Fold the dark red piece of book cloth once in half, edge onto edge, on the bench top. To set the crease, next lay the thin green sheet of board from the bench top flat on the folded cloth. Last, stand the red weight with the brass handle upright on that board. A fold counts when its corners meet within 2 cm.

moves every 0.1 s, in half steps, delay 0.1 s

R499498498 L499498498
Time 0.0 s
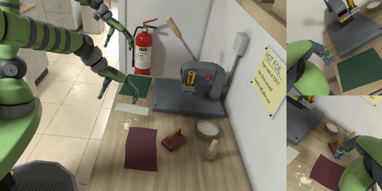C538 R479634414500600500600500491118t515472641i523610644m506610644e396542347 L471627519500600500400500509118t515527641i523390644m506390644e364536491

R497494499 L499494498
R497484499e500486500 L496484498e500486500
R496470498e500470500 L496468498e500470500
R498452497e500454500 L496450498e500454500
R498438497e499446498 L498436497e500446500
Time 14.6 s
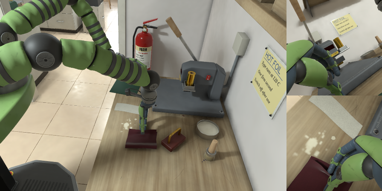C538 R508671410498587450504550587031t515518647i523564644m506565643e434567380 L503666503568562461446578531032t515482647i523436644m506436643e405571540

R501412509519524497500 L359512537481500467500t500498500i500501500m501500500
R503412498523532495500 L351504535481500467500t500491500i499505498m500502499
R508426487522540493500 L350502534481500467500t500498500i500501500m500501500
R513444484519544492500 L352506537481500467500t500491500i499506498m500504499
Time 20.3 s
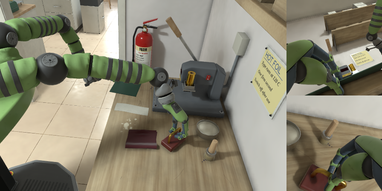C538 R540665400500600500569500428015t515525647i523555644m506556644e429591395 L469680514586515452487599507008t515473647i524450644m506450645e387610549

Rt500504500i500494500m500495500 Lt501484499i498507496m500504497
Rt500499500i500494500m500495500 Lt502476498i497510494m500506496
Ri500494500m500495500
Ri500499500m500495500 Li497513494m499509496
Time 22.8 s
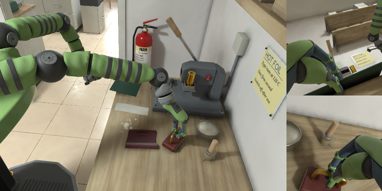C538 R541662399500600500573500431000t515533647i524547644m506547644e427585397 L469674514587515452487599507002t515467647i523451644m506451644e386603550

R494424480500458500500 L507376467t501483498
R492426477499454498500 L511380462
R494428476499452498500 L507394464e493406497
R494432476499450498500 L505428475
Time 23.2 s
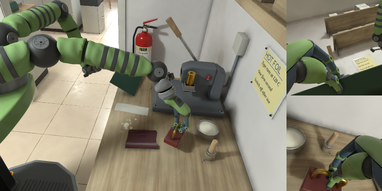C538 R540651397500600500586500449000t515534647i522547645m506547644e423572399 L471657509587515452486599507000t514466646i522452643m506452643e386586551

R494434476500450500500 L502458484
R494434476502450499500
R495436477502450499500 L498492497
R496440479502454499500
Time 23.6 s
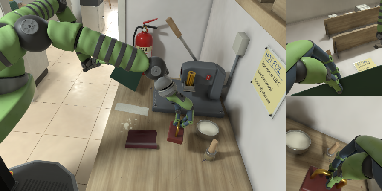C538 R540643393500600500597500474000t515534647i522547645m506547644e423556392 L472650507586516452486599507000t514466646i522452643m506452643e385581551

R495446482499462498500
R494460487499474498500
hold
hold
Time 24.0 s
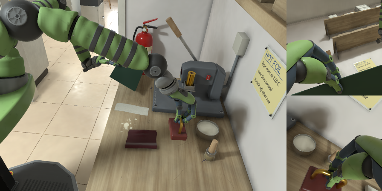C538 R539636391500600500600500493000t515534647i522547645m506547644e423548384 L471650507586515452486599507000t514466646i522452643m506452643e385581551

hold
R499488498
hold
L497496492
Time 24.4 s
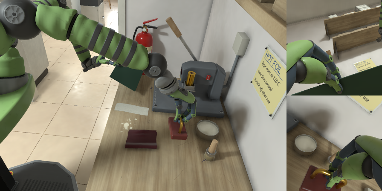C538 R539636390500600500600500495000t515534647i522547645m506547644e423548383 L471650507586515452486599507000t514466646i522452643m506452643e385582551

L497486471
L499476441499498498500
L502468405
L505466377501496497500
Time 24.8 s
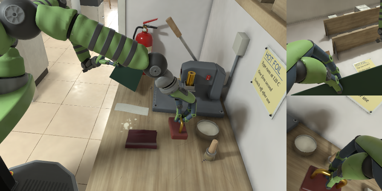C538 R539636390500600500600500495000t515534647i522547645m506547644e423548383 L472648502587515453487599507000t514466646i522452643m506452643e386580550

L511470359501496497500t500484498i498511495m500506497
L515478351
L520484348499496498500
L523490349499496498500
